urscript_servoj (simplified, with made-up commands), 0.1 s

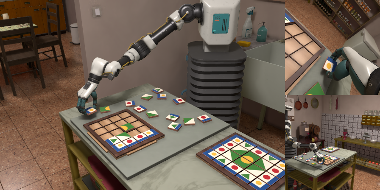R joints 18 53 66 35 -57 24, 454 -681 66, 0 0 -100, 78 -63 0, 46, tips 15 17 124, 24 78 126, 6 78 125, -9 40 59, -21 40 53. Torso joints 369. Base. Camera 1665 -304 751, -89 -8 -45, -7 100 -3
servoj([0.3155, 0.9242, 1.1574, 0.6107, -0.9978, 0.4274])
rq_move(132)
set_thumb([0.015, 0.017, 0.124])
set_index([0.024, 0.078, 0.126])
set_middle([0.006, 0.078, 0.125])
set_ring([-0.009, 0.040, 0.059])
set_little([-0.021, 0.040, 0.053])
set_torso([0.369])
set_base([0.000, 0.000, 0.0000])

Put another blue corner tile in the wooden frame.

servoj([0.4634, 0.8236, 1.1008, 0.4546, -1.0772, 0.4551])
rq_move(172)
set_thumb([0.015, 0.028, 0.123])
set_index([0.023, 0.073, 0.125])
set_middle([0.006, 0.072, 0.124])
set_ring([-0.009, 0.041, 0.058])
set_little([-0.021, 0.040, 0.052])
set_base([0.000, 0.000, -0.0002])
